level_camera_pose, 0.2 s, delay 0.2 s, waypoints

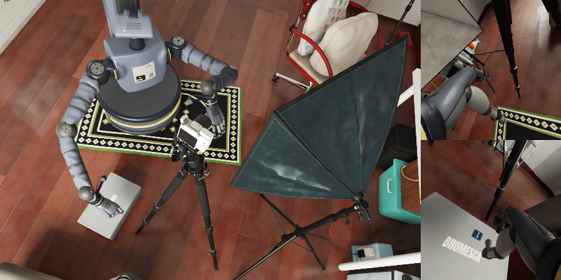R -293 1641 382, 0 100 0, 90 0 -43, 23, tips 16 20 107, 17 72 108, 6 44 74, -10 40 66, -21 39 59. L 176 1279 718, 0 100 0, -49 0 87, 96, tips 15 12 123, 21 -106 124, 4 -106 125, -13 -107 122, -28 -104 102. Camera 1817, 12 89 45, 99 -14 0
R427910345500600500590500457023t500500500i500500500m500500500r500500500l500500500 L544820430500600500451500587096t500500500i500500500m500500500r500500500l500500500

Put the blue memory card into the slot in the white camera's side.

R427917345500600500591500458015t501504499i500498500l500499500
